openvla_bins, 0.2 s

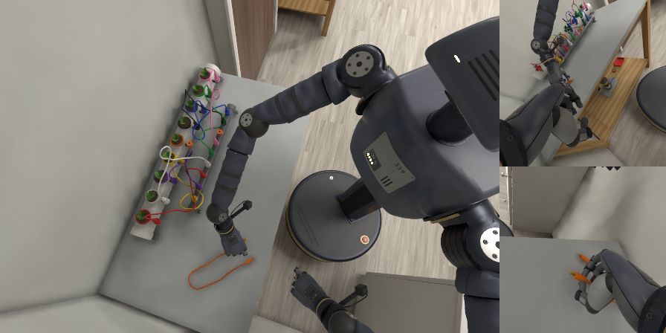R -38 296 1046, 3 34 94, 46 83 -31, 0, tips 18 35 105, 19 56 107, 6 44 64, -10 41 57, -21 40 52. L 180 375 886, 5 33 94, 67 69 -27, 11, tips 17 -28 107, 18 -65 108, 6 -43 74, -10 -40 66, -21 -39 60. Base. Camera 1106, -5 -33 -94

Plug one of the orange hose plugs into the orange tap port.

125 97 117 125 123 151 0 128 128 128 128 128 128 128 128 128 128 128 128 128 128 128 128 128 128 128 128 128 30 128 128 128 128 128 128 128 128 128 128 128 128 128 128 128 128 128 128
